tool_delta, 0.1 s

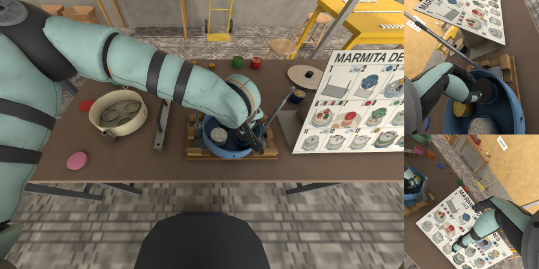R 409 99 180, 0 100 -1, -17 1 99, 81, tips 13 -10 103, 18 89 104, 3 90 105. L 136 350 223, 1 100 2, -77 1 -64, 22, tips 14 -24 103, 18 -56 104, 3 -61 105. Base. Head 0 43. Camera 437, 0 86 51, 100 0 0

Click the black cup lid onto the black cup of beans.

R500500500t500500500i500500500m500500500 L500500506500500500512t499508501i500493501m500499501 B500500500
